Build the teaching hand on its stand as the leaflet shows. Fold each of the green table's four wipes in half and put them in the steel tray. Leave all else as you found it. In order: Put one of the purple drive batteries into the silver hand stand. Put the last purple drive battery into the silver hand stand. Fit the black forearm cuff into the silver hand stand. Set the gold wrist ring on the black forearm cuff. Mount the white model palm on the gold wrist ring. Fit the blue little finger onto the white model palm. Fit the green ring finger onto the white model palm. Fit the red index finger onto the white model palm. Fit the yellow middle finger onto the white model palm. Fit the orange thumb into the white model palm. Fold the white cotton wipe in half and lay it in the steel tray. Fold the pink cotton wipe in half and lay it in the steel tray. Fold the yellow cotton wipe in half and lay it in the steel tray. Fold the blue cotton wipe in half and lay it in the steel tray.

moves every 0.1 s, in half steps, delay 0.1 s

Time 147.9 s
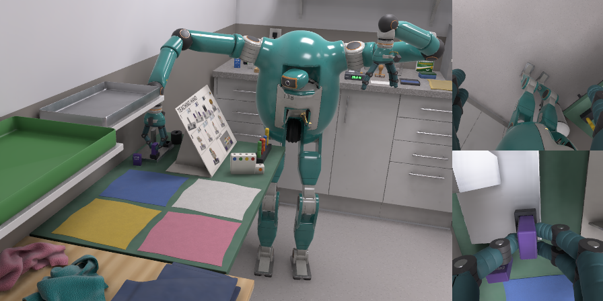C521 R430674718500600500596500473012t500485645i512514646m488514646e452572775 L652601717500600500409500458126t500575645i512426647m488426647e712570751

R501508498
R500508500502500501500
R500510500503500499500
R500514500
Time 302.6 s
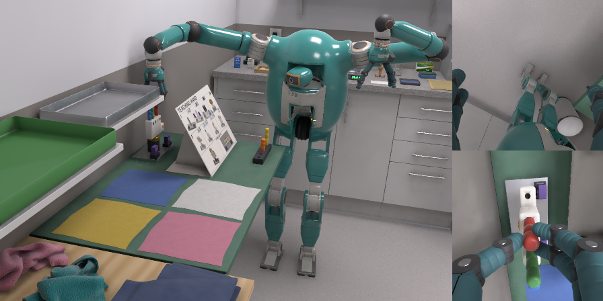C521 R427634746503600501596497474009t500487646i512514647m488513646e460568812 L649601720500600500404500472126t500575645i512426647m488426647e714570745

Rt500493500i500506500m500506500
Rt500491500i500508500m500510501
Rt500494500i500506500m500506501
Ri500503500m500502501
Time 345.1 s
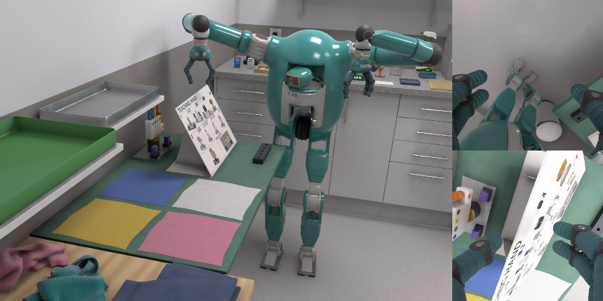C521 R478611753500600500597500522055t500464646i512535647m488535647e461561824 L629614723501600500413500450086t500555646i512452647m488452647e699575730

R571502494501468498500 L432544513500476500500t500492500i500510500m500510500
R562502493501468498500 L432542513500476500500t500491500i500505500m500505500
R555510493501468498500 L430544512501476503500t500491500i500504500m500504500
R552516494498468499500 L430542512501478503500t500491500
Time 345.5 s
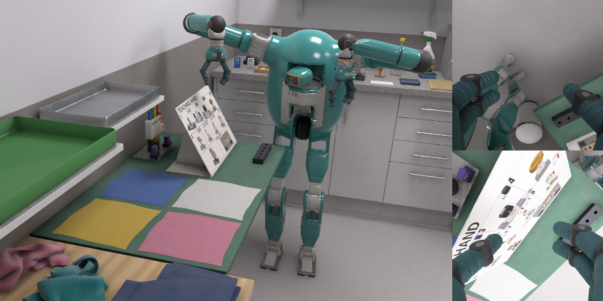C521 R493612751500600501589500545055t500464646i512535647m488535647e461560817 L614623726501600500423500436066t500545646i512462647m488462647e685581722

R551524495498468499500 L432542513500478500500t500500499i500504499m500504499
R548534496500468500500 L432542513500476500500t500490498i500511498m500511498
R547544495500468500500 L432542513499476502500t500497500i500502500m500502500
R544552495500468500500 L432542513499478502500t500486498i500507499m500507499
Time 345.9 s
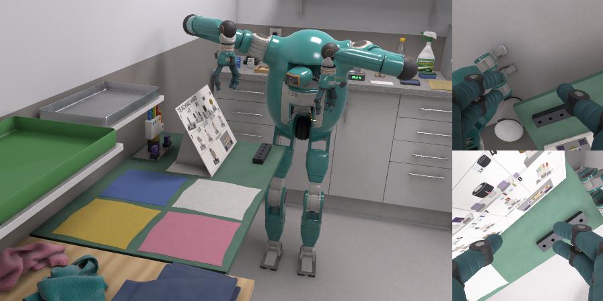C521 R504618750500600500576500566055t500464646i512535647m488535647e462562811 L599633729501600500436500423051t500537645i512469646m488469646e670587717

R541558496500468500500 L432544513500478500500t500501501i500495501m500495501
R538564496500468500500 L432544513500478500500
R535570497501468498500 L432542513500476500500t500505501
R531578496501466498500 L432542513499476502500t500502500
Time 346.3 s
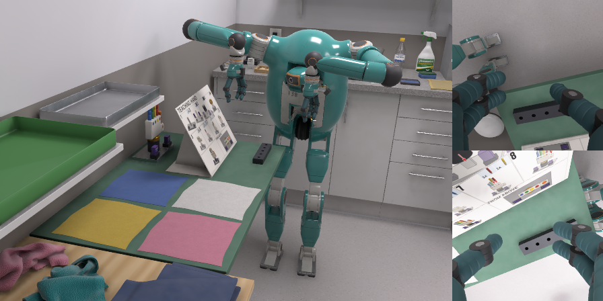C521 R513631749500600501557500582055t500464646i512535647m488535647e462568802 L584642731501600500450500413052t500535646i512466647m488466647e654593715

R524580496500468500500e505530467 L435542512499478502500
R518574498499472502500 L440540511502480501500
R514564500500476500500 L448532509502482501500
R509552501500480500500 L461526508499486502500
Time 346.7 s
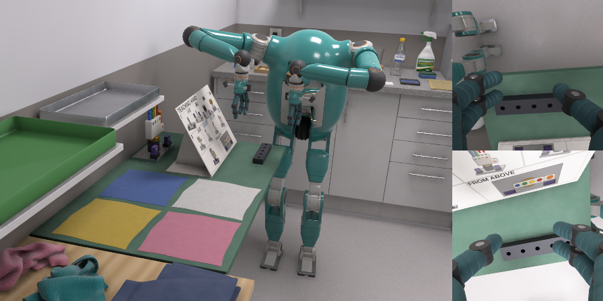C521 R518648749500600501537499593055t500464646i512535647m488535647e463575796 L570651734501600501465501406054t500536646i512465647m488465647e641598717

R503534499498486499500 L472516506499492502500
R502518501 L486508503
hold
L500500500
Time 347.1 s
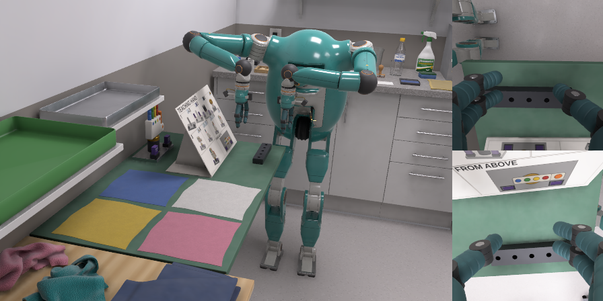C521 R519655749500600500529500596055t500464646i512535647m488535647e463577795 L565654735500600500470500405054t500536646i512465647m488465647e638600718

L500500500
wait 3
R498498499
hold
hold
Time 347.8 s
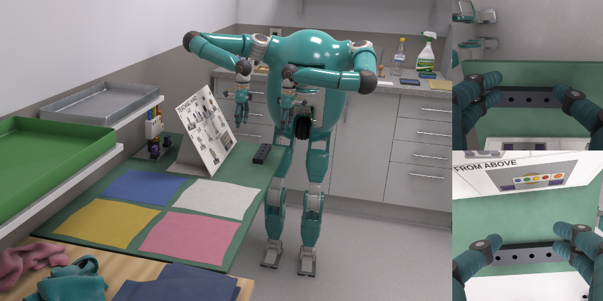C521 R519654749500600500529500596055t500464646i512535647m488535647e463577795 L565654735500600500470500405054t500536646i512465647m488465647e638600718

hold
B500501498
B500504494
B500509488
R503500499 B501514481
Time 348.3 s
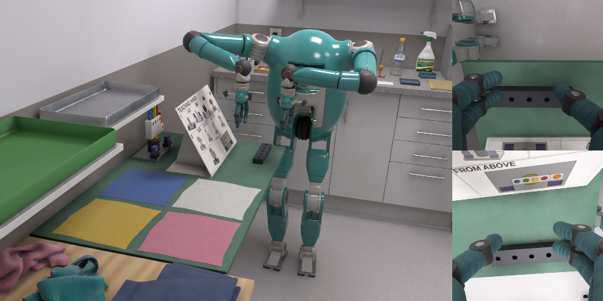C521 R519654750500600500531500595055t500464646i512535647m488535647e464577797 L565654735500600500468500405054t500536646i512465647m488465647e638600717

B502518474
B502522469
B502525464
B502528459
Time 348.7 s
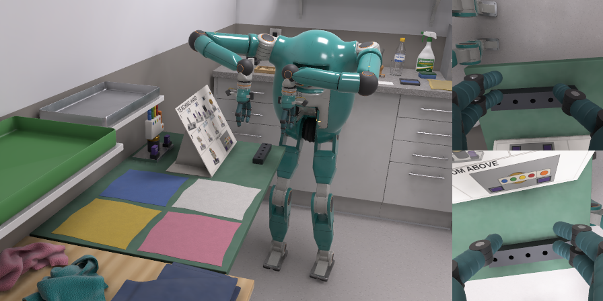C521 R522654754500600500540500592055t500464646i512535647m488535647e471577806 L566654735500600500460500408054t500536646i512465647m488465647e637600710

B502532454
B503534452
B503535449
B503536447
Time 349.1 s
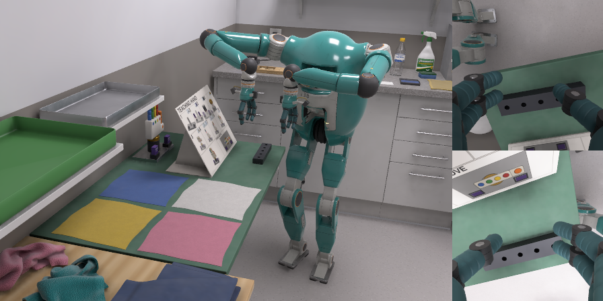C521 R527654761500600500553500585055t500464646i512535647m488535647e484577820 L568654736500600500447500415054t500536646i512465647m488465647e634600701

B503537447
B504537447
B504537448
B503536449
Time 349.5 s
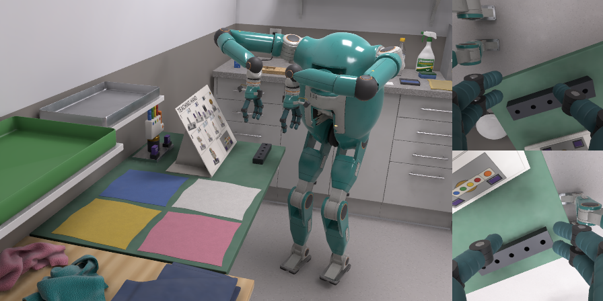C521 R533654767500600500566500575055t500464646i512535647m488535647e501577833 L570654736500600500434500425054t500536646i512465647m488465647e629600691

B503534451
B503531454
B502529459
B502526464
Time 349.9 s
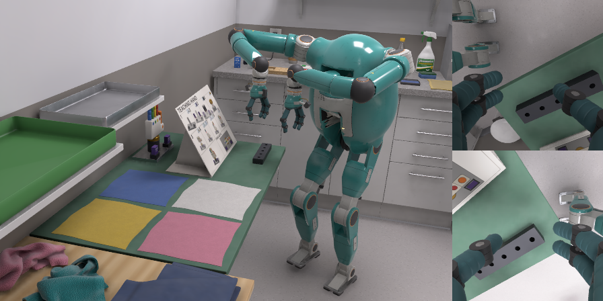C521 R540654772500600500576500566055t500464646i512535647m488535647e517577841 L571654736500600500424500435054t500536646i512465647m488465647e624600683

B502522468
B501518474
B501514480
B501509487
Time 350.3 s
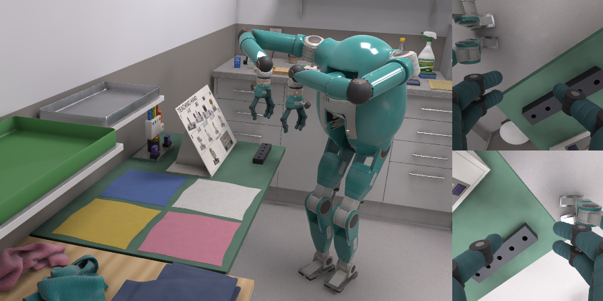C521 R544654774500600500581500559055t500464646i512535647m488535647e527577845 L572654735500600500419500441054t500536646i512465647m488465647e621600678

B500504493
B500502497
B502503496
B504506493
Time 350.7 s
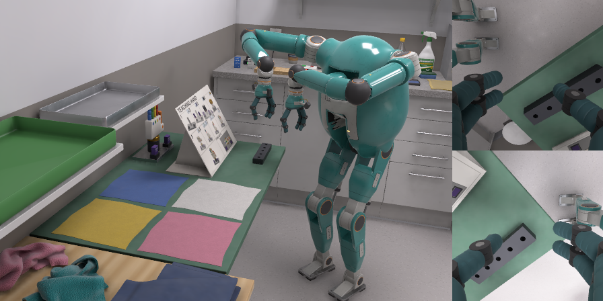C521 R544654775500600500582500558055t500464646i512535647m488535647e528577845 L572654736500600500418500443054t500536646i512465647m488465647e620600677

B506511489
B508515485
B510517481
B511520478
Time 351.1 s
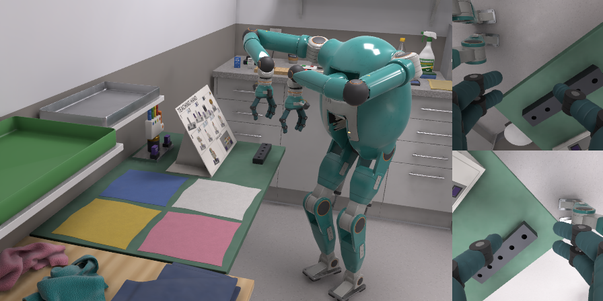C521 R545654773500600500584500554055t500464646i512535647m488535647e532577844 L571654732500600500416500446054t500536646i512465647m488465647e616600672

B513523475
B515526472
B517528469
B518530466
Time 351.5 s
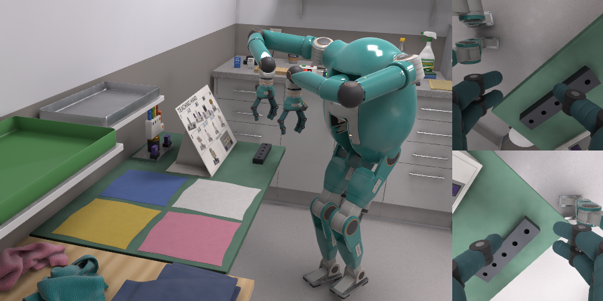C521 R546654769500600500588500547055t500464646i512535647m488535647e539577841 L569654726500600500411500454054t500536646i512465647m488465647e608600663

B519532464
B520534462
B521535461
B522536460
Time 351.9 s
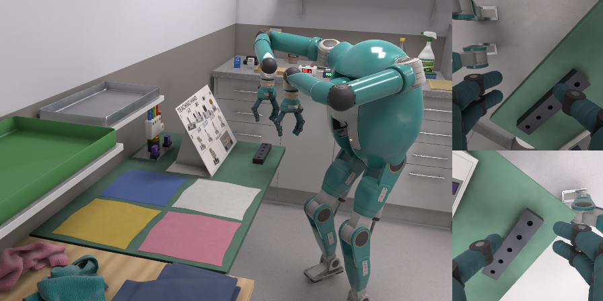C521 R547654764500600500593500536055t500464646i512535647m488535647e549577837 L565654719500600500407500464054t500536646i512465647m488465647e597600651

B522537459
B523538458
B523538458
B523538457
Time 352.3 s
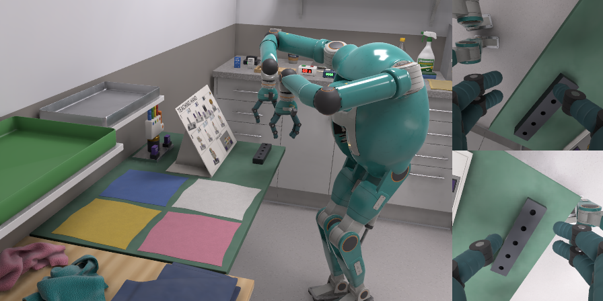C521 R548654758500600500597500524055t500464646i512535647m488535647e558577830 L559654711500600500403500476054t500536646i512465647m488465647e583600640

B523537458
B522536459
B522536460
B521535461
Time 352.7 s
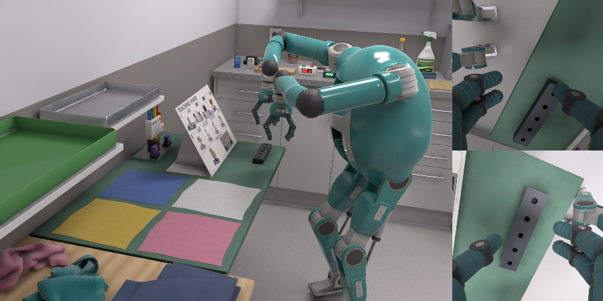C521 R547654753500600500599500512055t500464646i512535647m488535647e567577822 L553654705500600500401500489054t500536646i512465647m488465647e567600631

B520533463
B519531465
B517529467
B516527470
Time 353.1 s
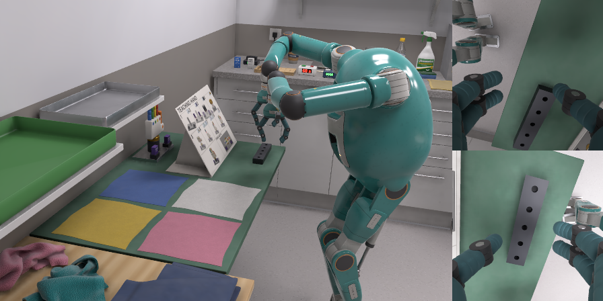C521 R546654748500600500600500501055t500464646i512535647m488535647e574577815 L547654700500600500400500500054t500536646i512465647m488465647e553600625

B514525473
B512522476
B511519479
B509516483
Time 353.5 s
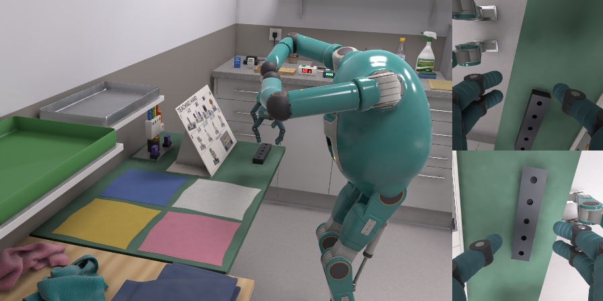C521 R546654744500600500600500493055t500464646i512535647m488535647e578577810 L542654696500600500400500507054t500536646i512465647m488465647e543600622

B507512486
B505509489
B504506494
B502503498
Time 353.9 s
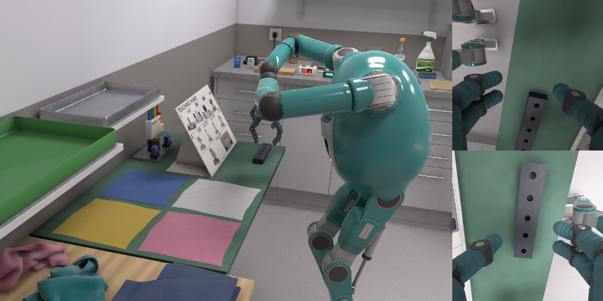C521 R545654743500600500599500490055t500464646i512535647m488535647e579577807 L540654695500600500401500510054t500536646i512465647m488465647e538600620

B501502499
B501504498
B503507497
B504510496
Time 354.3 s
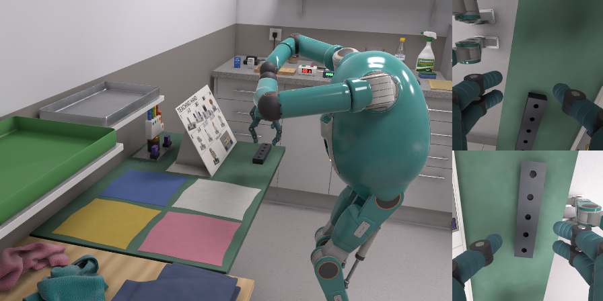C521 R545654742500600500599500489055t500464646i512535647m488535647e579577806 L540654694500600500401500511054t500536646i512465647m488465647e537600619

B506514495
B507517494
B508520493
B509522492
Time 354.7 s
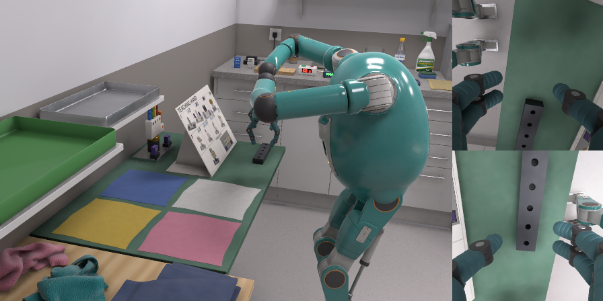C521 R542654737500600500599500488055t500464646i512535647m488535647e578577800 L537654689500600500401500513054t500536646i512465647m488465647e533600614

B510525491
B511527491
B513529490
B513531489
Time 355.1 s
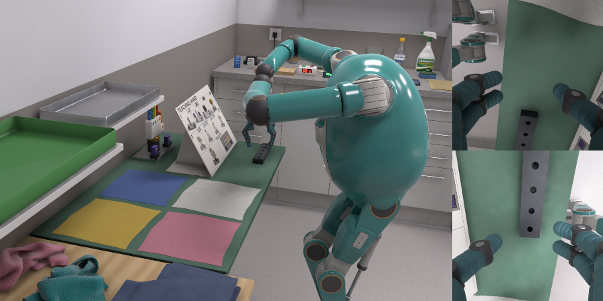C521 R539654728500600500599500485055t500464646i512535647m488535647e576577790 L531654680500600500401500516054t500536646i512465647m488465647e525600605

B514533488
B514535487
B515536487
B516537487
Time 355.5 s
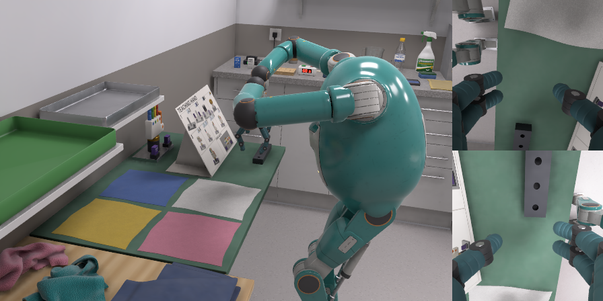C521 R534654716500600500598500481055t500464646i512535647m488535647e573577777 L525654669500600500402500519054t500536646i512465647m488465647e516600595

B516538487
B516539486
B517539485
B517539486
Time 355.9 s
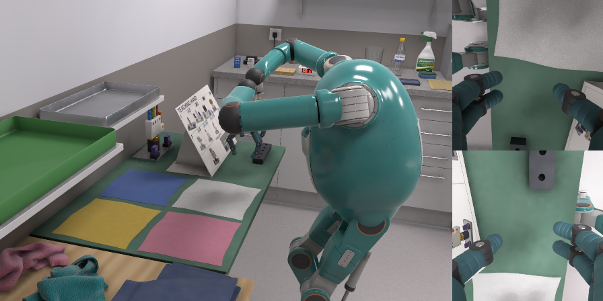C521 R527654704500600500597500477055t500464646i512535647m488535647e570577763 L516654657500600500403500523054t500536646i512465647m488465647e504600583

B516539486
B516539486
B516537486
B516537487
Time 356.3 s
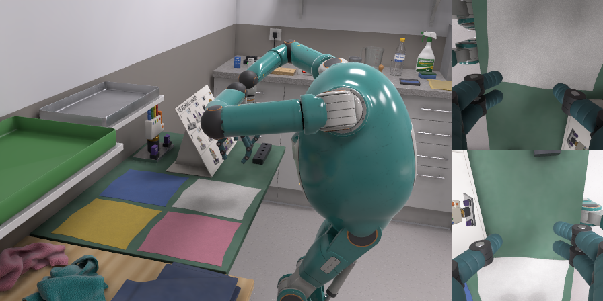C521 R520654692500600500596500473055t500464646i512535647m488535647e565577749 L507654645500600500404500528054t500536646i512465647m488465647e492600572

B515536487
B514534488
B513532488
B513531489
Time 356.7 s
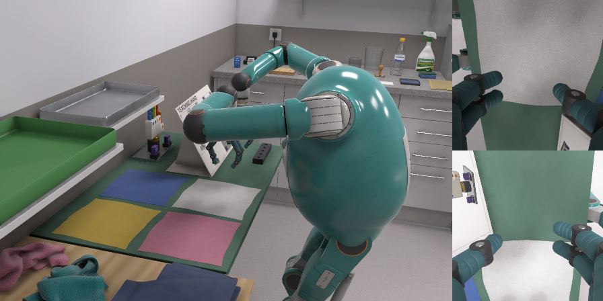C521 R514654681500600500595500469055t500464646i512535647m488535647e561577737 L499654635500600500405500531054t500536646i512465647m488465647e481600563

B512529490
B511526491
B510523491
B509521492
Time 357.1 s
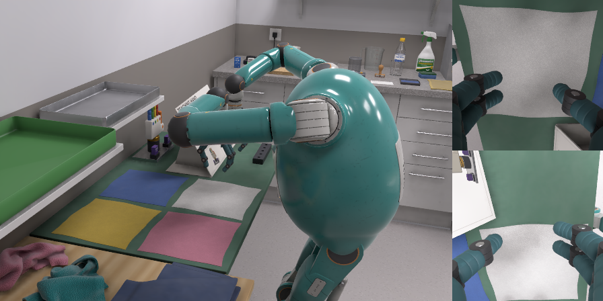C521 R508654673500600500594500466055t500464646i512535647m488535647e557577727 L492654628500600500406500534054t500536646i512465647m488465647e472600556

B508519493
B506516495
B505513496
B504509497
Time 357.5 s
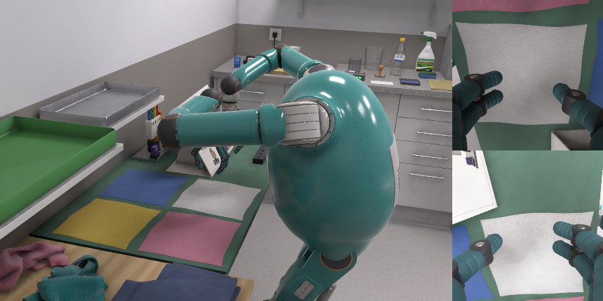C521 R505654668500600500594500465055t500464646i512535647m488535647e554577721 L488654623500600500407500536054t500536646i512465647m488465647e467600551

B503506497
hold
hold
hold
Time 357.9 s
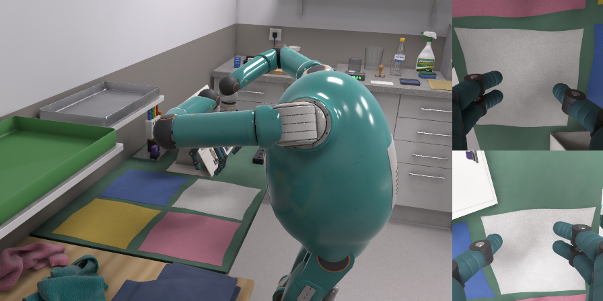C521 R504654667500600500593500464055t500464646i512535647m488535647e554577720 L487654622500600500407500536054t500536646i512465647m488465647e465600551

R501510498 L501510498
R500522493 L501522496
R502534489 L501534491
R502544487500498500500 L502542489500498500500
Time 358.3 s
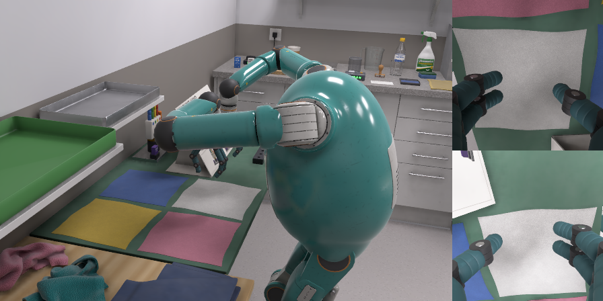C521 R504659666500600500593499464055t500464646i512535647m488535647e552580720 L487659621500600500407500536054t500536646i512465647m488465647e465602550

R504554483 L504554486
R503562481500498500500 L505562484499498497500
R503564481 L504562486499496497500
R503562481500498500500 L504562486
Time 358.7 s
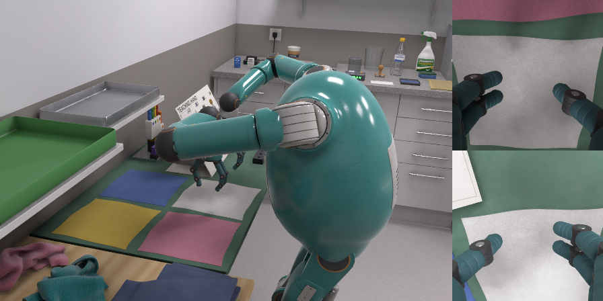C521 R505672662501600500594499466055t500464646i512535647m488535647e548588718 L488671618502600500406502534054t500536646i512465647m488465647e467609547

R504556483498498499500 L503556488500498500500
R504550486498498499500e483528489 L503550488
R502538489500498500500 L504538491
R500526493 L503526495
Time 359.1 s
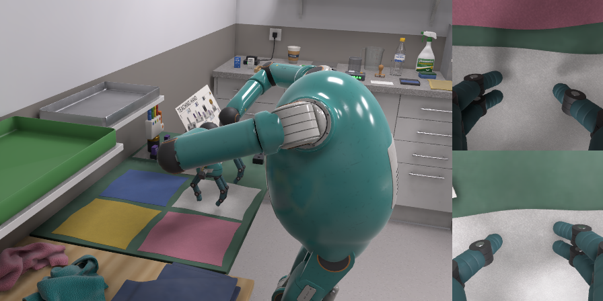C521 R506682659502600499594498467055t500464646i512535647m488535647e544595716 L489682616502600499406502533054t500536646i512465647m488465647e468615544

R502514497 L501512498
hold
hold
hold
L500502500
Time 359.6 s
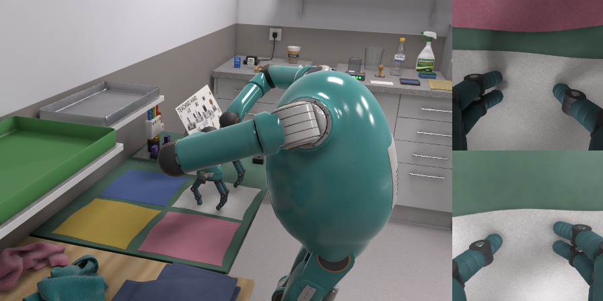C521 R506684659501600499594498467055t500464646i512535647m488535647e544596716 L489684616501600500406502533054t500536646i512465647m488465647e469616544

R500502500 L500504500
R500506500 L500506500
R500508500 L500506500
R500506500 L500506500
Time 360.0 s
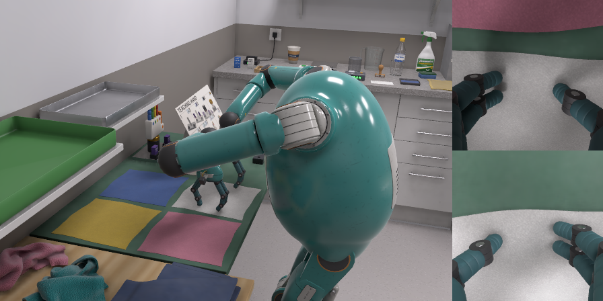C521 R506685659502600499594498467055t500464646i512535647m488535647e544597716 L489685615502600499406502533054t500536646i512465647m488465647e469616544

R500504500 L500506500500498500500
R500504500 L500508500
R500506500
R499506502 Lt500501500
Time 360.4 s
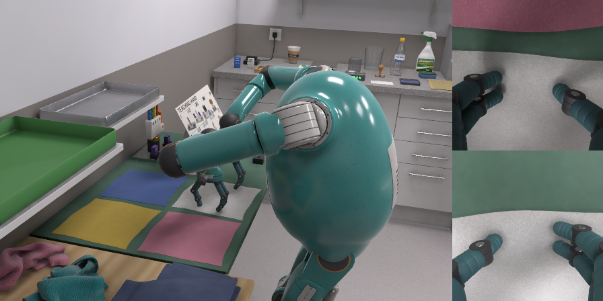C521 R506686658502600499594498467054t500464646i512535647m488535647e544597716 L489685616501600500405501532054t500536645i512465647m488465647e469617544

R499508502
R499506502
Li500499500m500499500
R500504500t500504500i500498500m500498500 L500504500t500497500i500502500m500503500
Rt500511498i500492499m500492499 Lt500490499i500508499m500508499
Rt500518496i500487498m500487498 Lt500484497i500513498m500512498
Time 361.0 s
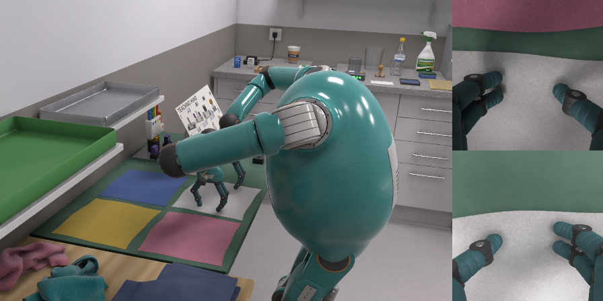C521 R506686658502600499594498467052t500466645i512535646m488534646e544598716 L489685616501600500405501532051t500535645i512467646m488468647e469617544

Rt500518496i500486498m500486498 Lt500483496i500513497m500512497
R496502502t500512497i500486498m500489498 L501504498t500486497i500510498m500510498
Rt500504500i500490499m500494500 Lt500494500i500505500m500505500
R497502501t500500502i500494500 L500502500t500500502
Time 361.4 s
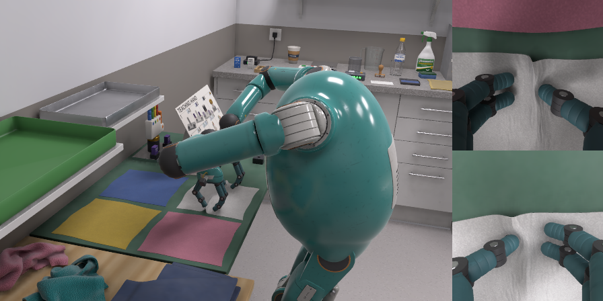C521 R506686658502600499594498467021t500483642i512522645m488520644e544598716 L489686615502600499405502532022t500518642i512478644m488480644e469617544

R500504500t500497502m500500501 L498504499t500502502i500502501m500500501
Rt500498502i500499501 L498506499t500503502m500500501
R499506502t500498501m500501501 Li500501501
Rt500498501 Lm500499501
Rt500497501i500500501 Lt500504502
Rt500496501i500501501m500503501 Li500500501m500498501
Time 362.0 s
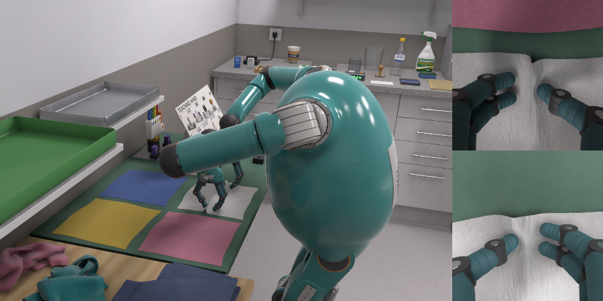C521 R506686658502600499594498467022t500481644i512521645m488519645e544598716 L489686615502600500405502532022t500519644i512479646m488480646e469617544

Rt500493501i500504501m500506501 L497506501t500507502i500496501m500495501
Rt500489502i500508502m500509502 Lt500511502i500493501m500491501
R499504502t500489502i500509502m500510502 Lt500512502i500492501m500491501
Rt500490502i500509502m500510502 Lt500513502i500491501m500491501
Rt500491501i500509501m500510501 Lt500513502i500491501m500491501
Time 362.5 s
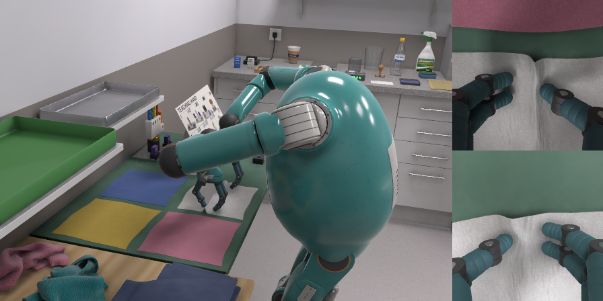C521 R506686659501600499594499467034t500474645i512524646m488524646e544598716 L489686615502600500405502532032t500523644i512475646m488474646e469617544

Rt500492501i500509501m500510501 L498504499t500513502i500492501
Rt500493501i500509501m500509501 Lt500513502i500493501m500494501
Rt500498501i500503501m500503501 Lt500505502i500498501m500498501
Rt500507499i500495500m500495500 L497506501t500494500i500506499m500506499
